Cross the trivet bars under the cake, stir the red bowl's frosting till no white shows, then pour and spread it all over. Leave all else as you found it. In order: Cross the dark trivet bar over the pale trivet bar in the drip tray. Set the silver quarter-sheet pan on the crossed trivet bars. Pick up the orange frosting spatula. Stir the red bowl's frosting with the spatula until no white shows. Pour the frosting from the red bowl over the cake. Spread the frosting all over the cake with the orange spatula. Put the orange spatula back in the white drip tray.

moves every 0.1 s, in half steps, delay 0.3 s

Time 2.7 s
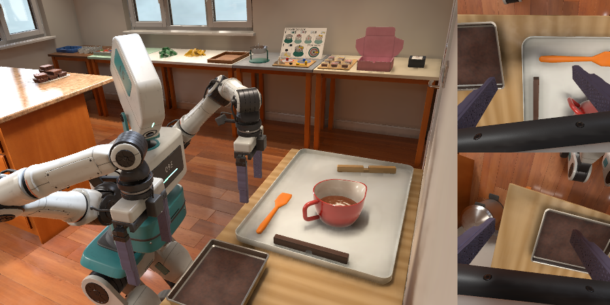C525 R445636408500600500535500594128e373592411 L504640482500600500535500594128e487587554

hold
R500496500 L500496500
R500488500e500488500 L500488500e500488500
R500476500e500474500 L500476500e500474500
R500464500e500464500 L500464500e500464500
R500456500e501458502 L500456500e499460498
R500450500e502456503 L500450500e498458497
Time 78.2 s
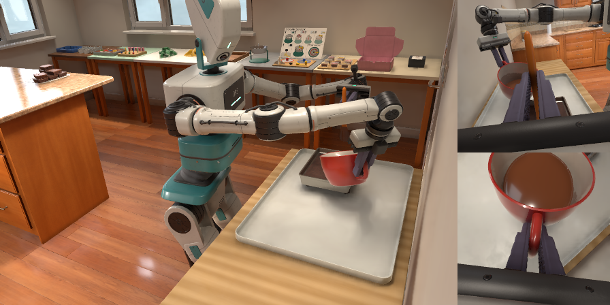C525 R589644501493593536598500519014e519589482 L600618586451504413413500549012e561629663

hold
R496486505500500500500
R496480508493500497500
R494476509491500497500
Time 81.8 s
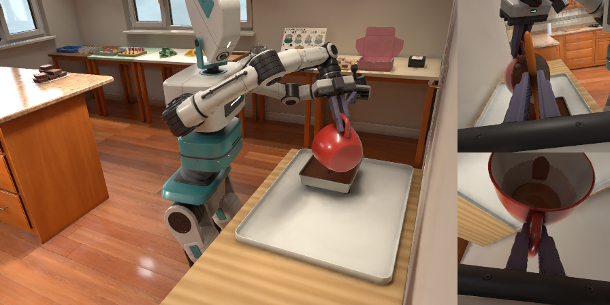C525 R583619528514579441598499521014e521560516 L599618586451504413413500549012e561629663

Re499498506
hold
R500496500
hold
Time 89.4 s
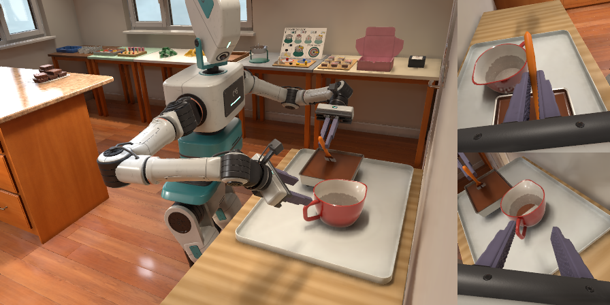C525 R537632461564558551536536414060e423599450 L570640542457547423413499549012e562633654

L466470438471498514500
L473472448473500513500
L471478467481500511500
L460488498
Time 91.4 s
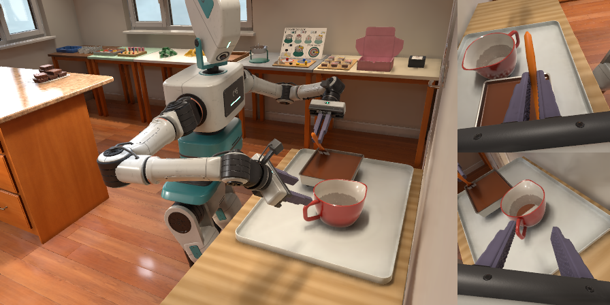C525 R537632461564558551536536414060e423599450 L569642560459553426413500548012e557631669

hold
L502500499
hold
hold
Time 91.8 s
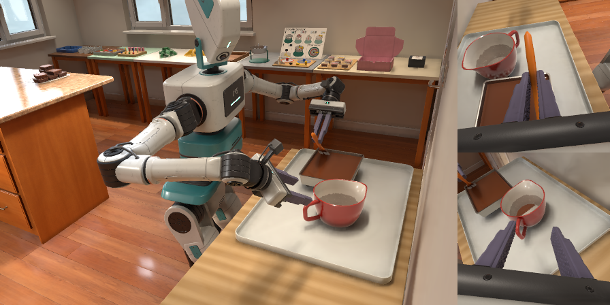C525 R537632461564558551536536414060e423599450 L569642560459553426413500548012e557630669

L499476498
L496452493502500499500
L476454471510500493500
L452472446517500489500
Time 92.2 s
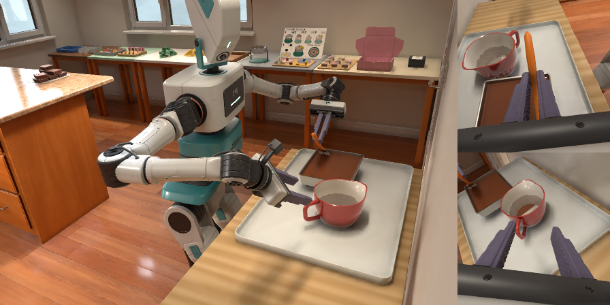C525 R537632461564558551536536414060e423599450 L569640560459553426412500548012e557630669

L436498425521500488500
L429520415523500487500
L426536415524500486500
L427542416523500487500
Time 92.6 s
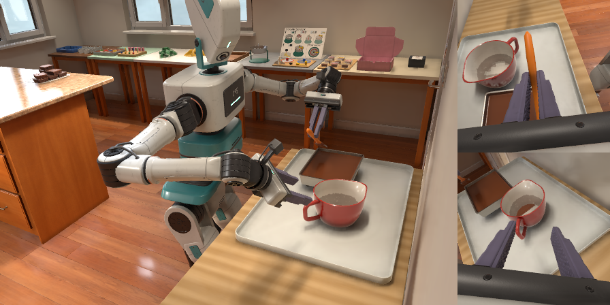C525 R537632461564558551536536414060e423599450 L560635550463564433413500549012e564625659

L428548418523500487500
L431552418523500487500e503494378
L432556420521500488500e491496379
L433560422520500487500
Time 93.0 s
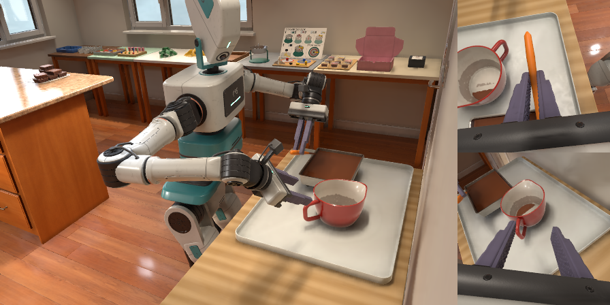C525 R537632461564558551536536414060e423599450 L544644531469579446413500549012e570621636

L437566427518500488500
L441568433519500489500
L451570444516498492500
L459570453513498491500
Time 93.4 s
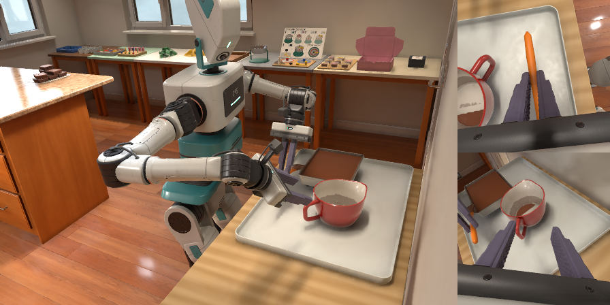C525 R537632461564558551536536414060e423599450 L529657513477589460413500549012e566619609

L470566465510500493500
L479562476507500496500
L487554484503500498500
L492546491503500498500
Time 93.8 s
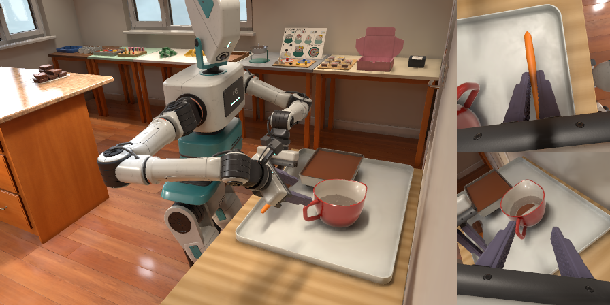C525 R537632461564558551536536414060e423599450 L519672503484594470413500549012e557620592

L498534497
L497524499
L500512500
hold
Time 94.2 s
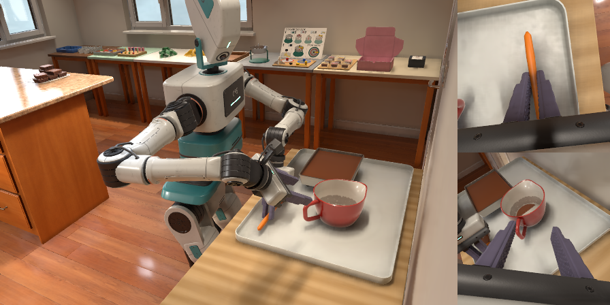C525 R537632461564558551536536414060e423599450 L517683500485595473413501549012e553624589

hold
hold
L500500500501500502526
hold
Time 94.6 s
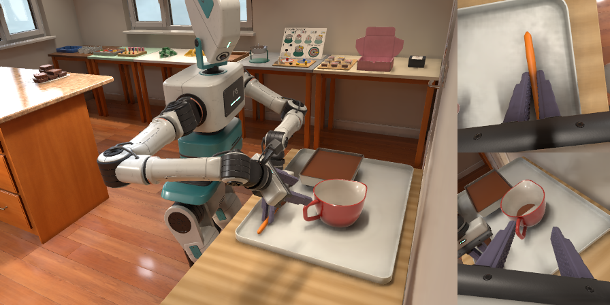C525 R537632461564558551536536414060e423599450 L517684500485595473413500549012e553624589

hold
hold
hold
hold
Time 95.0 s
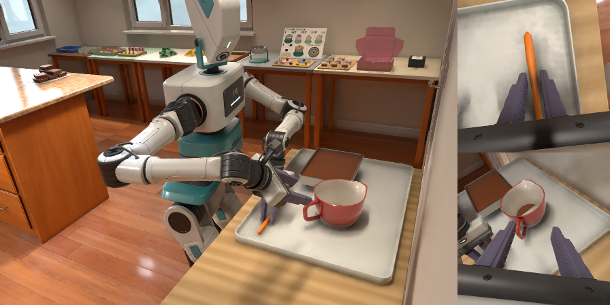C525 R537632461564558551536536414060e423599450 L517684500485595473413500549038e553624589

L501488502
L501470502
L503448505500500500532
L505426511
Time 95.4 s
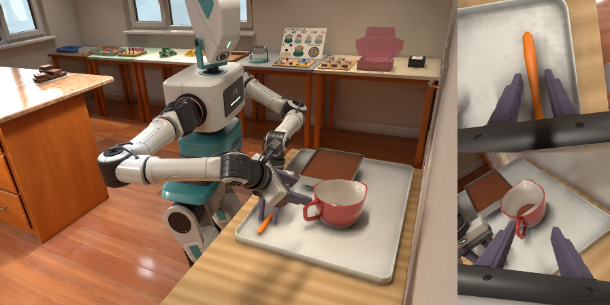C525 R537632461564558551536536414060e423599450 L517682501485595473413500549038e553624589

L513414523
L519408533
L524412539e526466524
L522420541e522470522
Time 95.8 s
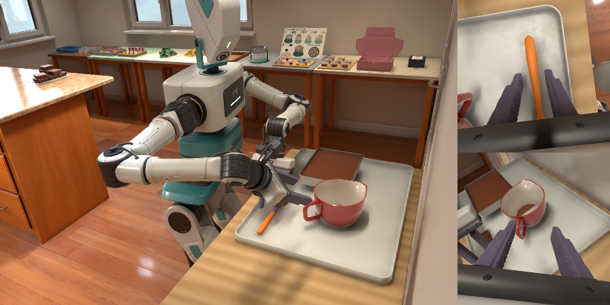C525 R537632461564558551536536414060e423599450 L519668503485595473413500549039e556617590

L519430536
L516442531
L513454523
L508464516
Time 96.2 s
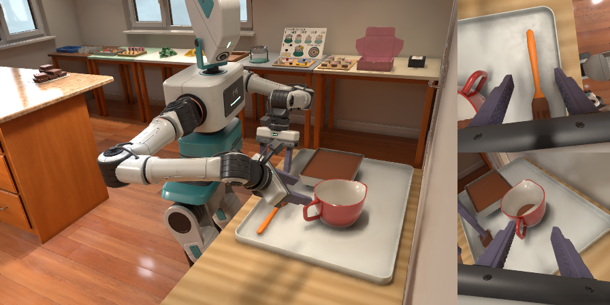C525 R537632461564558551536536414060e423599450 L524648512485595473413500549070e562609595

L507478510
hold
hold
hold
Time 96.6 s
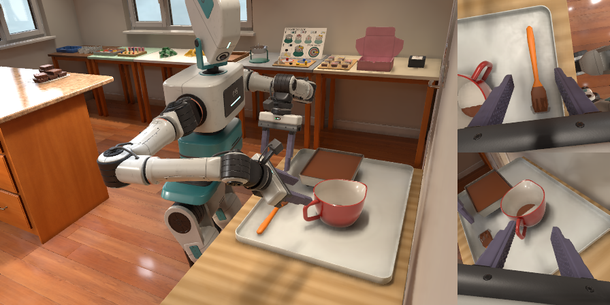C525 R537632461564558551536536414060e423599450 L526642516485595473413500549070e564605598

hold
L500500500
hold
hold
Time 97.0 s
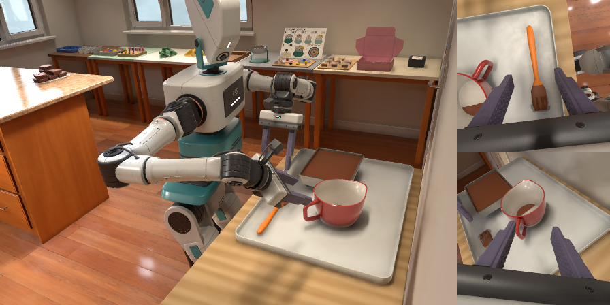C525 R537632461564558551536536414060e423599450 L526642516485595473413500549070e564605598

hold
hold
hold
hold
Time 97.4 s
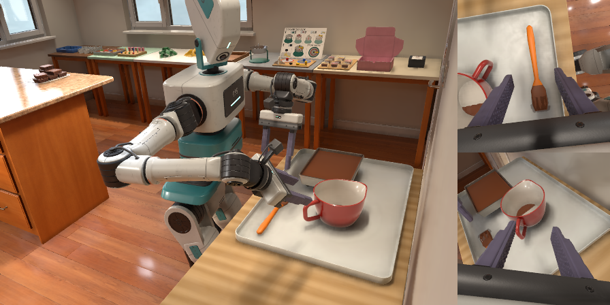C525 R537632461564558551536536414060e423599450 L526642516485595473413500549070e564605598

hold
hold
hold
hold
